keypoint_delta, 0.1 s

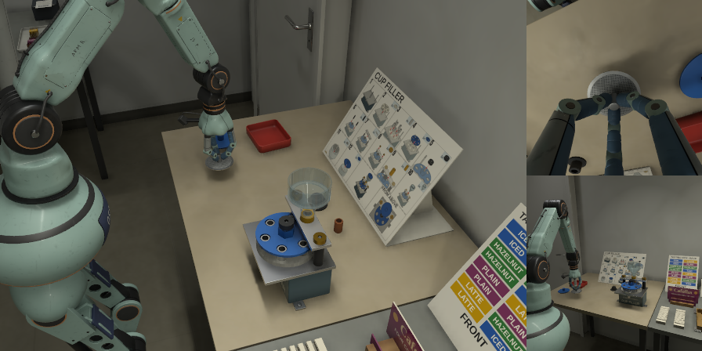R -141 854 1175, 0 100 0, 54 0 84, 8, tips 0 -12 146, 10 6 146, -11 6 146. Base. Camera 1727, -1 62 78, 100 2 0

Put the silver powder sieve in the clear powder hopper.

R515457475502500509497500492t500513493i482490489m517491489 B500500500
